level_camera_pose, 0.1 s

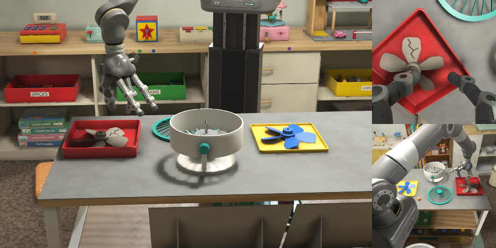R -217 616 1662, 3 100 -4, 77 -5 -64, 47, tips 0 -36 176, 30 125 157, 0 34 179, -30 122 159. Base. Camera 747, 0 38 93, 100 1 0
R446654665503600496577495436047t500500500i500500500m500500500r500500500 B500500500

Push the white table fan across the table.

R459654666503600498580496440047t500501500r500503497
